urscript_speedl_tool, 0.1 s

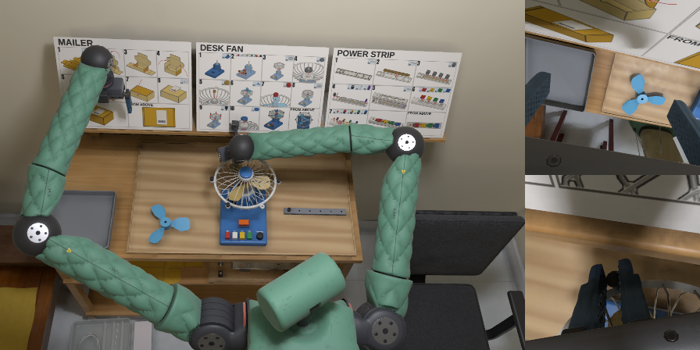R -7 1560 1063, -20 86 48, 92 0 39, 12. L -384 1333 1061, 0 100 0, 100 0 2, 110. Camera 1762, 6 85 53, 100 -7 0

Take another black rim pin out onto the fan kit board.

speedl(in_tool([0.016, -0.001, -0.025, 0.00, 0.00, 0.00]), a=5) # right
rq_move(255) # right
speedl(in_tool([0.000, 0.000, 0.000, 0.00, 0.00, 0.00]), a=5) # left
rq_move(0) # left
